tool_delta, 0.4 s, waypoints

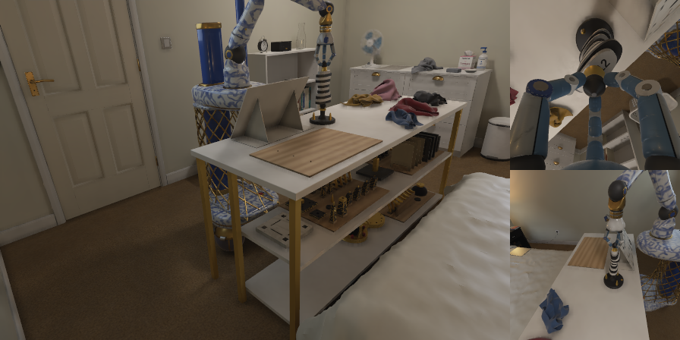R 356 171 1746, 0 100 0, -78 0 63, 28, tips 0 -22 147, 18 11 146, -19 11 147. Base. Camera 1249, -2 40 92, 100 5 0

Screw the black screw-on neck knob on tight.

R500500504500500500481t500515493i483489490m518490490
